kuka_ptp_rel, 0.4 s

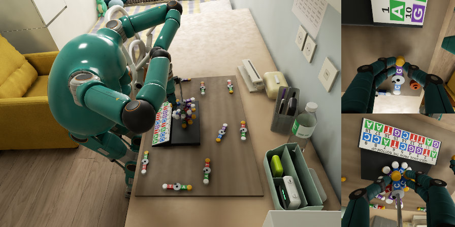R joints 111 71 -69 134 97 -84 -18, 380 -127 912, 7 8 -99, -29 96 5, 30, tips 0 -24 146, 12 22 146, -12 23 147. L joints 116 52 -94 138 -97 77 -69, 317 95 806, 3 8 -100, -100 2 -3, 10, tips 0 17 146, 12 -11 146, -12 -10 146. Torso joints 391. Base. Camera 498 -885 1588, -13 71 -69, 99 6 -13

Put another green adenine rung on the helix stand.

R: PTP_REL {A1 -3.56, A2 12.10, A3 3.51, A4 7.39, A5 3.82, A6 1.84, A7 -16.49}
R: GRIP(29.3)
L: PTP_REL {A1 9.86, A2 -6.80, A3 8.54, A4 -8.84, A5 14.96, A6 3.94, A7 -9.10}
L: GRIP(0.2)
L: SET_thumb({thumb_x 0.0, thumb_y 1.2, thumb_z 1.1})
L: SET_index({index_x 0.0, index_y 1.0, index_z -0.3})
